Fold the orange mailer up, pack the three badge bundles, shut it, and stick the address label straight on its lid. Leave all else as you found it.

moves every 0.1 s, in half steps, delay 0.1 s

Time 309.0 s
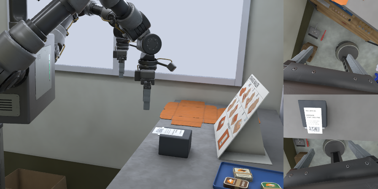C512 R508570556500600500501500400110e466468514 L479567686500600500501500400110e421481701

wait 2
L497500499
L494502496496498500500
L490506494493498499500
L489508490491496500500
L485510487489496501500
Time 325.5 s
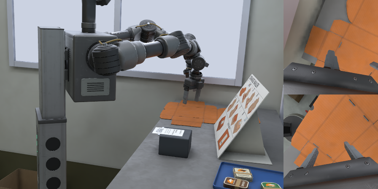C512 R571602703492599512578499562085e541522644 L583596751518598506499507400000e510513746

R491518500503584501500
R492520497504584503500
R492520497504582503500e522520472
R491520495504578503500e515514480
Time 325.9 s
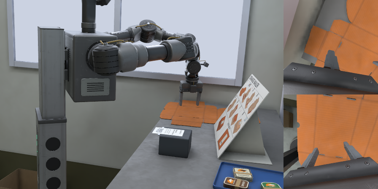C512 R569607703500599517600499501082e549527634 L583596751518598506499507400000e510513746

R493512499501550502500e506508493
R497504499500520500497
R500500500500504500497
hold
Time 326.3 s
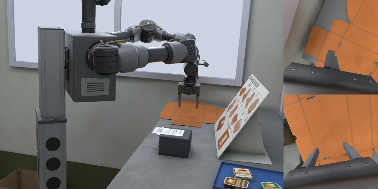C512 R568608703504598517598500479079e550528633 L583596752518598506499507400000e510513746

hold
hold
hold
R500528500
R500554500
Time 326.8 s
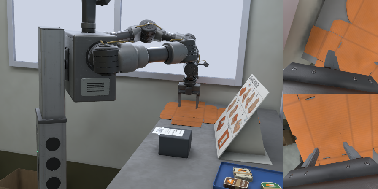C512 R568608703504598517598500479079e550529633 L583596751518598506499507400000e510513746

R499554498 L500500500
R502530499
R500516500
R497512499
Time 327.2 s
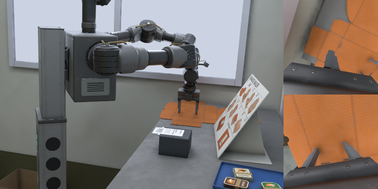C512 R568617703504598517598500479079e550534634 L584596752518598506499507400000e510513746

R489510490500496500500
R482512480498492501500
R476512472498490501500
R474512468498490501500
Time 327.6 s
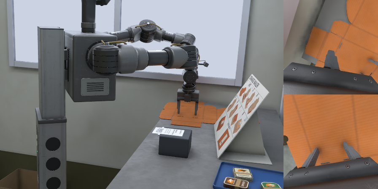C512 R566617701503598518598500482079e552534630 L583596752518598506499507400000e510513746

R473512466498490501500
R476512467498490501500
R476512467496490500500
R473512466496490500500
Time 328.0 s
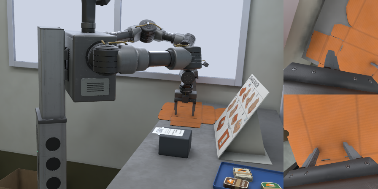C512 R562617696502598519599500488079e556534624 L583596751518598506499507400000e510513746

R473512466498488501500
R475512466498488501500
R475512466497490499500
R476512469497490499500e508498480
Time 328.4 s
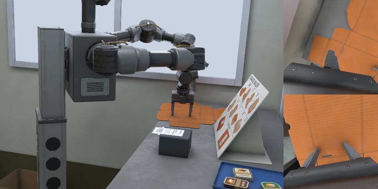C512 R558617691501598519600500494079e558535619 L583596752518598506499507400000e510513746

R483512477
hold
hold
hold
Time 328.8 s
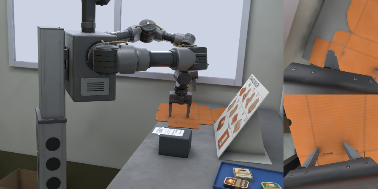C512 R554617687501598519600500497078e559534616 L583596751518598506499507400000e510513746

R490512483497494499500
R483512473497488499500
R478512464497486499500
R479512466497486499500
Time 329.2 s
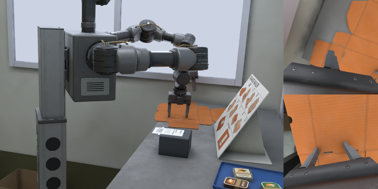C512 R552617684499598519600500503079e560534613 L583596752518598506499507400000e510513746

R479512466497486499500
R479512466497486499500
R479512466497486499500
R478512464497486499500
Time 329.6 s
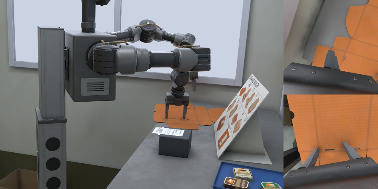C512 R548617679498598518599500511079e562534608 L583596752518598506499507400000e510513746

R477512465497486499500
R479512466497486499500
R486512476
hold
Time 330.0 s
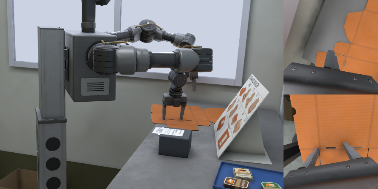C512 R545617673497598518598500519079e563534604 L583596752518598506499507400000e510513746

hold
hold
R503484492
R514462487496500497480e497454499 L500504500
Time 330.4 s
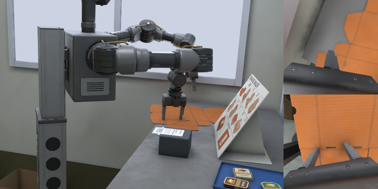C512 R545617673497598517598500519079e563533604 L583596752518598506499507400000e510513746

R543454475493506494500e498436487 L497520499e502522508
R566468457489512490461e497430484 L494536501e503536512
R584480444485516487500e499446479 L492550502500498500500
R589484440484516485466e498458481 L494548501
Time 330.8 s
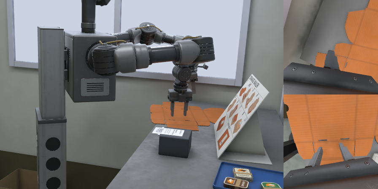C512 R556609665504599511599495513040e562521601 L582602752518598507499507400000e510518748

R588486438485516487500e495456485 L496532497
R586486439485514487474e493456490
R587486441484514485500
R580488444486514485500 L498500501
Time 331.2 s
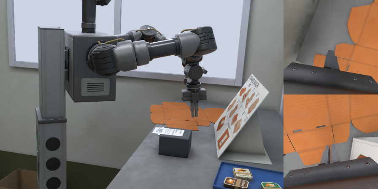C512 R572607655512599501599488504000e562514599 L582606751518598507500507400000e510520749

R552492464491510491500
R524496484
hold
hold
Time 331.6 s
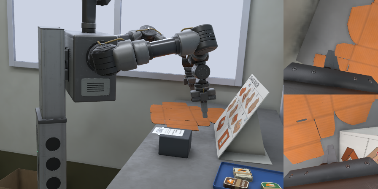C512 R581606648517598495599483499000e561513597 L582606752518598507500507400000e510520749

hold
hold
R499538503 L500538496504500500500
R499570507 L499570494509500500500
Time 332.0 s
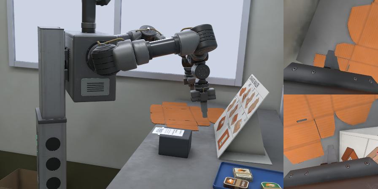C512 R581608649517598495598483499000e562514598 L582608751518598508500508400000e510522748

R498568505 L499568494507500501500
R502538504 L502536499
R500516500 L500514500
R497512499 L497510499
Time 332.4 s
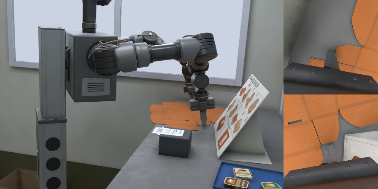C512 R581618649517598495599483499000e563521600 L582617751518598511500511401000e512528747

hold
R500506500
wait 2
R500506504 L498508496
R500504509 L498508492
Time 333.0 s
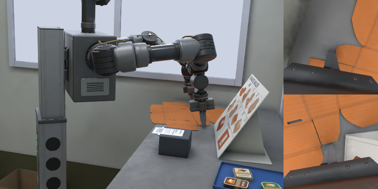C512 R581618649517598495598483499000e563522600 L582617751518598511500511401000e512528747

R500504513 L499506489
R500504518 L498506486
R500504518 L499506485
R501502515e496496515 L499506485
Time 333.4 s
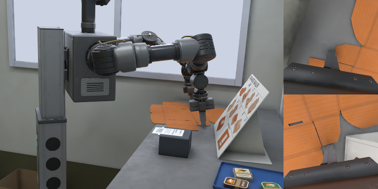C512 R581618651517598494599483500000e562522602 L582617750518598512500512401000e512528747

hold
R500502509502500499500
R500500509 L500502487
R500498509
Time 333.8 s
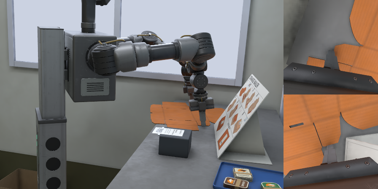C512 R581618652518598493598482499000e562521604 L582617750518598512500513401000e512528746

L500500487
hold
R499498507
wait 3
R498492510 L501494488
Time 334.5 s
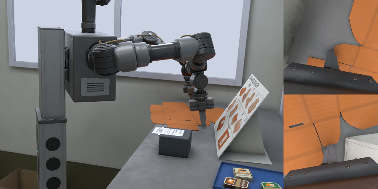C512 R581618652518598493598482499000e562521604 L582617749518598512500513401000e512528746

R499484512 L500486487
R498474514 L501476484496500500500
R498466519 L500470478491502500500
R499464525 L501466471489502501500
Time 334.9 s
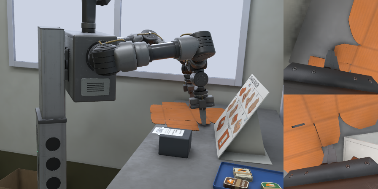C512 R581613652518598492598482499000e561518604 L582613749518598512500512401000e511525747

R499468529 L502470468489502501500
R499482527 L502482472
R502492508
hold
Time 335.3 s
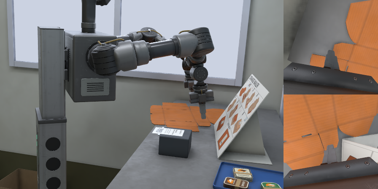C512 R581609656517598494598482499000e560516606 L582609745517598507499507400000e511523747

hold
hold
hold
hold
R500484478 L500488509
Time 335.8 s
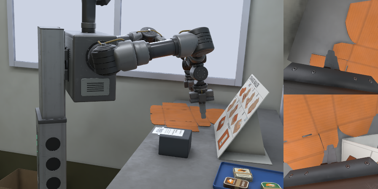C512 R581609656518598495598482499000e560516605 L582609745517598507499507400000e511523747

R499470452 L500474518
R499470432 L500470524
R498484430 L500476524
R500492453e503486454 L501488520
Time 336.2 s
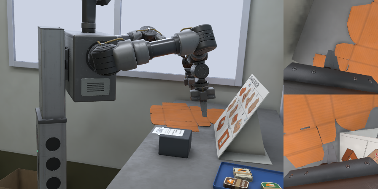C512 R581604646518598495598482499000e562512594 L582605748517598507499507400000e510520748

R500498482 L501496511
hold
hold
hold
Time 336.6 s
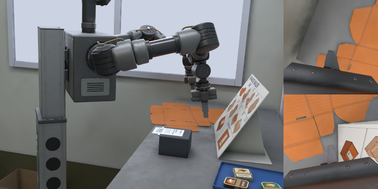C512 R581604643518598495598482499000e562511592 L582604750517598507499507400000e510520748

R500522504 L500522491502500499500e503506496
R501546511 L499544485504500500500
R500560513 L499560483506500499500
R500554513 L500554487506500499500
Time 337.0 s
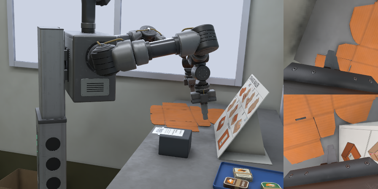C512 R581608643517598495598482499000e562514593 L582608749517598508499508400000e511522747

R498542510 L499540489
R499524503 L497524495
R500514500 L497514499
R500512500 L498514501
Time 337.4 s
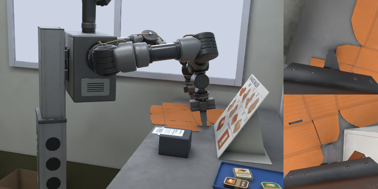C512 R581617645518598494598482499000e563521596 L582617747518598511499511401000e512527746

R500510500
hold
R500506500
hold
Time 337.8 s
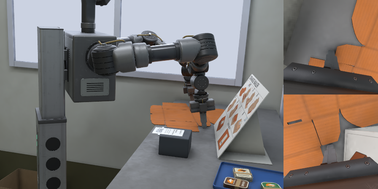C512 R581618645518598495598482499000e563521596 L582618747518598511499511401000e512528746

hold
R500504504 L501506497
R500504509 L501506493
R500504513 L501506488
R500504518 L499506485
R500504518 L501506484498500501500
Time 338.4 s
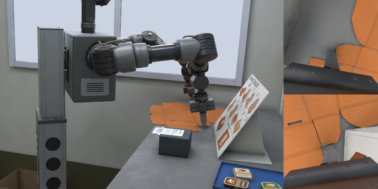C512 R581618646518598494598482499000e563521598 L582617746518598512500512401000e512528746

R501502515 L501504484
hold
R502502513
R502500513 L502502486
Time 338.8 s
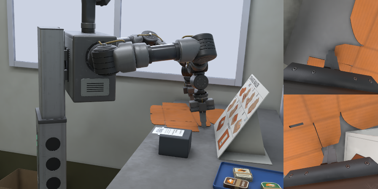C512 R580618647517598493598482499000e563521599 L581617745518598512500513401000e512528745

R502498513 L502500486
hold
hold
hold
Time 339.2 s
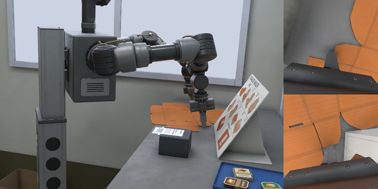C512 R581618647517598493598483499000e563521599 L582617745518598513500513401000e512528745

R499492512 L501494488
R499484512 L501486488
R500474513 L499476485494502501500
R499466516e495472503 L500468482492502502500
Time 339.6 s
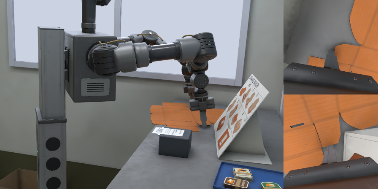C512 R581615648517598493598482499000e562520599 L582615745518598512500512401000e512526746

R500464522 L500466476491502500500
R499468527 L501470473491502500500
R500482522 L500484478
R499494516
